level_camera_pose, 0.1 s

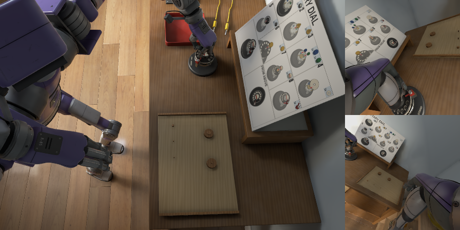R -188 530 136, 0 100 0, 100 0 -5, 96, tips 15 -12 123, 21 106 124, 4 106 125, -13 107 122. L 119 757 578, -1 100 0, -77 0 63, 0, tips 21 -44 80, 17 -49 125, 6 -43 75, -10 -40 66. Base. Camera 1732, 2 92 40, 100 -2 0
R453632284500600500600500495096t500500500i500500500m500500500r500500500 L530689395499600500423500563000t500500500i500500500m500500500r500500500 B500500500

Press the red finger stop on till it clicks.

L530689395499600500423500563010t497521537i497465503
